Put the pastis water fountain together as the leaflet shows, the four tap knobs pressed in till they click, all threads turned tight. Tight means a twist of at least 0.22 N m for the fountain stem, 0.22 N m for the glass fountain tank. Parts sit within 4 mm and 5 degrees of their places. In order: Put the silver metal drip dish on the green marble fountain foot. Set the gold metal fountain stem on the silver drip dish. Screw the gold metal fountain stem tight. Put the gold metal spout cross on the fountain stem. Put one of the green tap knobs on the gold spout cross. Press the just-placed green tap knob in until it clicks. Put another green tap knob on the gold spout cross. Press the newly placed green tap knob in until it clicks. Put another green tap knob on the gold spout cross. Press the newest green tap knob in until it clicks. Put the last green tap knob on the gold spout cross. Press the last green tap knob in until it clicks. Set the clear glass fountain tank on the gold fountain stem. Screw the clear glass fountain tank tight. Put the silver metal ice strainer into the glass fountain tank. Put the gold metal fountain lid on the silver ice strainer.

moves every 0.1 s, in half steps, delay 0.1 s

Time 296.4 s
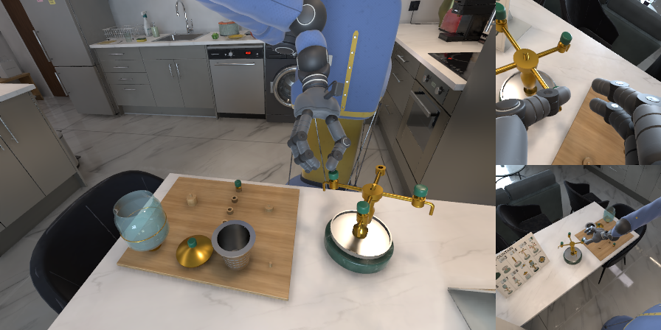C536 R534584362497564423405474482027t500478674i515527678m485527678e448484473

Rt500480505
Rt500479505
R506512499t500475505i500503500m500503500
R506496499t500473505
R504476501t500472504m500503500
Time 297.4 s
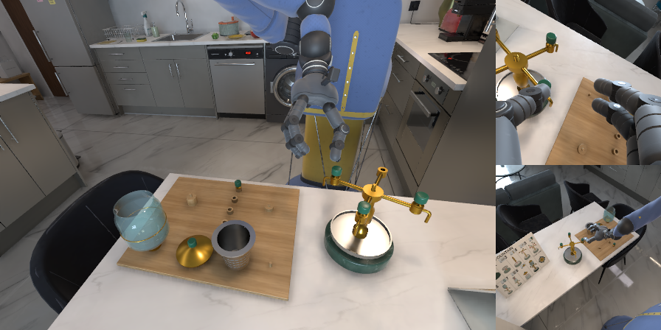C536 R529578368487564425404473494056t500452679i515530678m485530678e452475475

R436546566500528503500t500512498e508494496
R437552568500524503500e505502494
R440552567500524503500
R441556566502522501500e520492490
R441558566502522501500e531478489
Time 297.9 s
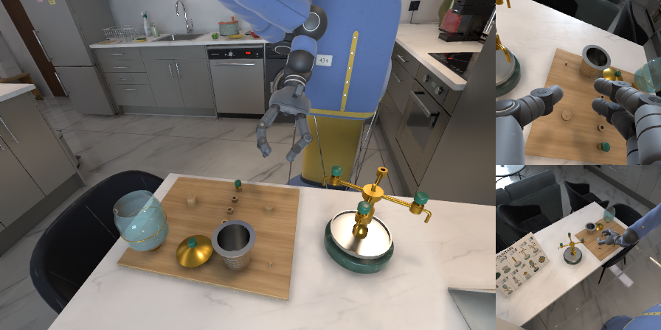C536 R511591386469564429405473517040t500468677i515530678m485530678e454474475

R441560566503522502500e526492482
R444562563503522502500e514516473
R443566560502522501500e530510465
R445566558500522503500e546498457
R455556551500520503500e540510458
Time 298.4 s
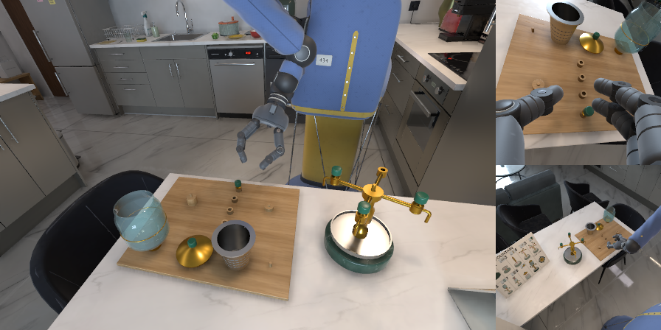C536 R494609403457564437410473534040t500468677i515530678m485530678e461472470

R468546541502516501500e523522464
R483526522e508518481
R495508509502504501500e499510492
hold
R504498501
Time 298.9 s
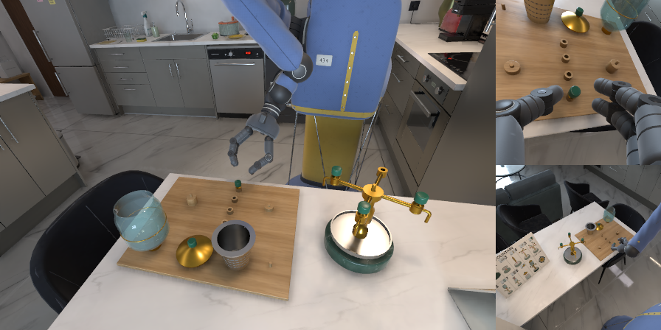C536 R488617410451564442414472542040t500468677i515530678m485530678e467474463

hold
hold
hold
R490516487t500502500i500499500m500498500
R480534474t500507498i500495499m500494499
R478542473t500502500i500498500m500498500
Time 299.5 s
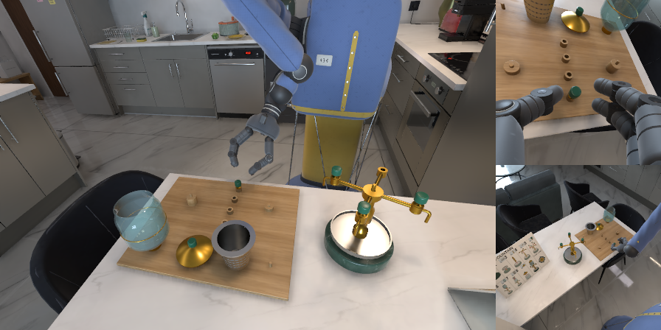C536 R487618409450564442414471542040t500468677i515530678m485530678e466475462

R485540481t500508498i500494499m500494499
R491532488t500501500i500499500m500499500
R496522495t500499501i500501501m500501501
R501508498i500502501m500502501
Rm500502500
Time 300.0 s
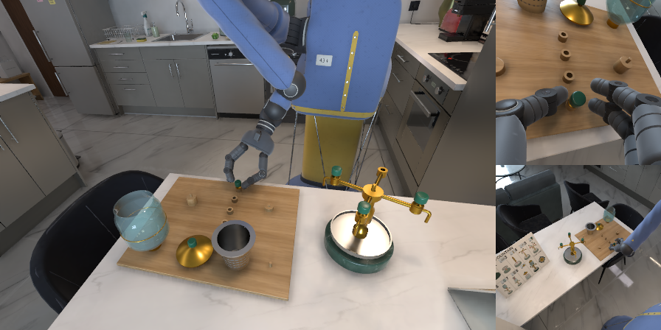C536 R482628404450564442414471542030t500474676i515526678m485526678e461485459

hold
R502498501t500499500
hold
hold
hold
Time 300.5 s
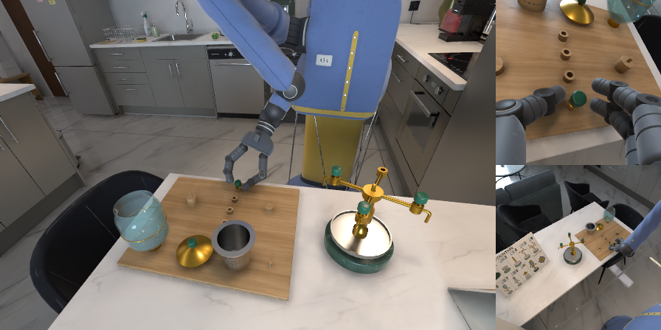C536 R482629404450564442414471542034t500471677i515527678m485527678e461486459

Rt500511500m500492502
hold
Rm500491501
Rm500490499
Rm500491498
Rt500503499m500487496
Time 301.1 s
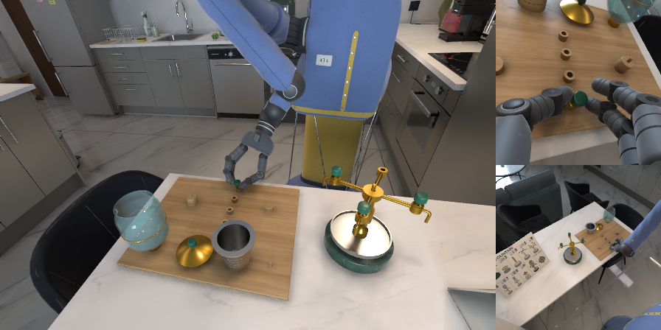C536 R482629404450564442414471542020t500481677i515527678m485519680e461486459

Rt500504499
Rt500506498
Rt500508498
Rt500509497
Rt500510496
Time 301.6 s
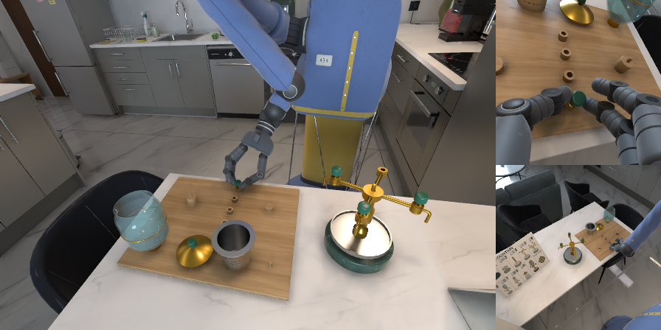C536 R482629404450564442414471542019t500480677i515527678m485517680e461486459

hold
R504494501
R506476499500498500500e491484518
R512456497500494500500e484468533
R535442487500484500500
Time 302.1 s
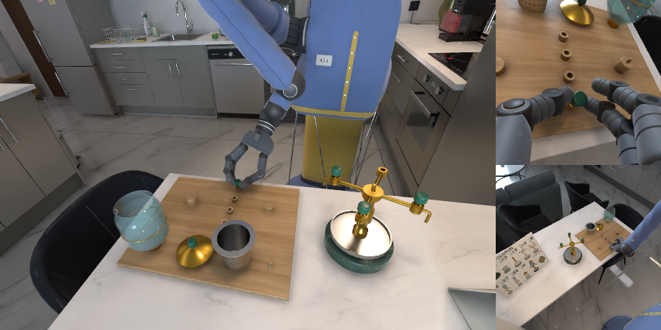C536 R482627404451564442414471542018t500482676i515527678m485518680e461484460

R561438474500476500500
R574440467500474500500
R579442463498476499500e495474526
R582442463498478499500e505472519
R585442462500480500500e510476513
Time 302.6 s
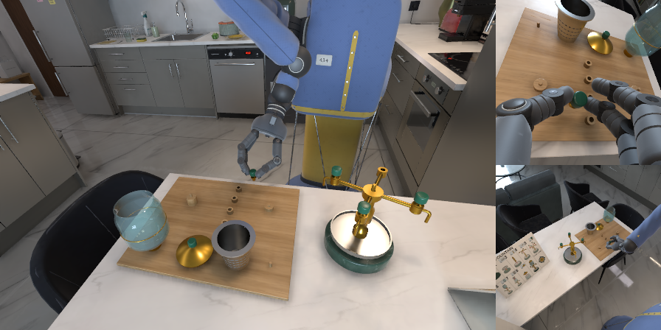C536 R498612396462564433407471525018t500483676i515527678m485518680e460474468

R585444462500482500500e514478508
R585446462498482499500e516480505
R586448461498484499500e517482501
R586450461500484497500e518486499
R586452461501484498500e518488496
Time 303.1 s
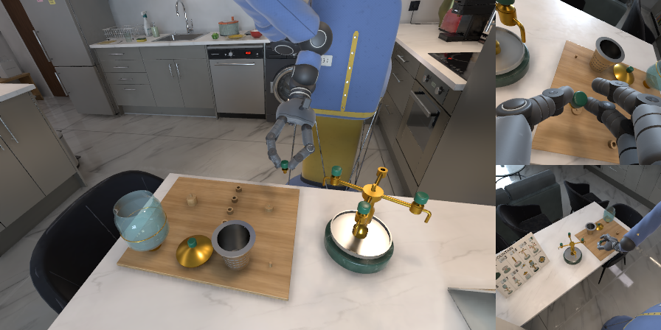C536 R520598385474564428405471509018t500483676i515527678m485518680e468466468

R588452459500484500500e521490493
R589454460498482499500e522492492
R589456460498482499500
R590458459500482500500
R593464459500482500500
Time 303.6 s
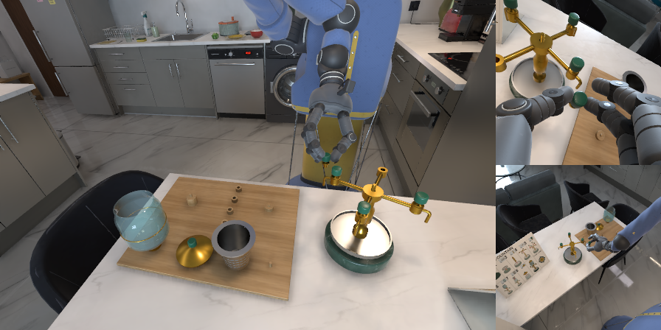C536 R544586374485564425404472495018t500483676i515527678m485518680e477462466

R593466459500482497500e524506483
R590472459500482497500e522508482
R579480463498482499500e516514479
R563490471498484499500e508516481
R537494485e497514488
